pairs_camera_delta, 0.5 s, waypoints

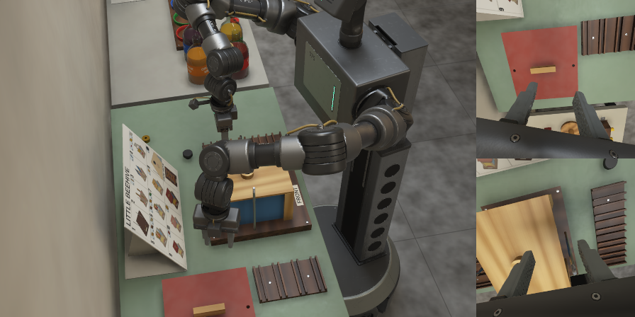R -46 -71 1918, 3 68 73, -17 -72 68, 60. L -49 213 1571, 3 68 73, 99 10 -13, 50. Base. Camera 2382, -3 -68 -73

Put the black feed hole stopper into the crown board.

R: position x=-92 y=+14 z=+171 rotation rx=+0.0 ry=-0.2 rz=-0.5 | L: position x=+0 y=+0 z=+0 | base forward=+0 left=+0 turn_left=+0.0
